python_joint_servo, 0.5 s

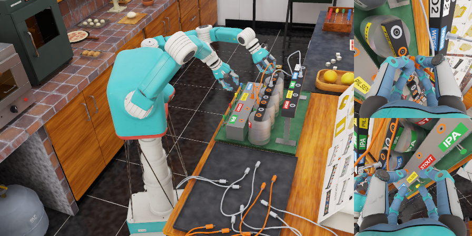R joints 142 38 -116 113 -81 50 127, 450 -45 242, 54 4 -84, -74 51 -45, 36, tips 0 -25 123, 24 0 123, 0 25 123, -25 0 123. L joints 87 38 -60 74 -105 64 65, 656 81 219, 54 -36 -76, 84 27 47, 5, tips 0 15 122, 6 0 117, 0 -4 116, -14 0 122. Torso joints 452. Base. Camera 298 -1492 1138, -7 80 -59, 99 1 -11
right.servo_j([2.485, 0.661, -2.016, 1.971, -1.417, 0.874, 2.217])
right.gripper.move(0.036)
right.move_thumb(0.000, -0.025, 0.123)
right.move_index(0.024, 0.000, 0.123)
right.move_middle(0.000, 0.025, 0.123)
right.move_ring(-0.025, 0.000, 0.123)
left.servo_j([1.510, 0.670, -1.053, 1.288, -1.833, 1.115, 1.126])
left.gripper.move(0.005)
left.move_thumb(0.000, 0.015, 0.122)
left.move_index(0.006, 0.000, 0.117)
left.move_middle(0.000, -0.004, 0.116)
left.move_ring(-0.014, 0.000, 0.122)
torso.move(0.452)
base.move(0.000, 0.000, 0.000)

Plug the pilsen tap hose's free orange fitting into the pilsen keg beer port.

right.move_index(0.025, 0.000, 0.123)
left.servo_j([1.511, 0.670, -1.053, 1.287, -1.833, 1.117, 1.127])
left.gripper.move(0.000)
left.move_thumb(0.000, -0.012, 0.102)
left.move_index(-0.019, 0.000, 0.095)
left.move_middle(0.000, 0.020, 0.094)
left.move_ring(0.021, 0.001, 0.092)
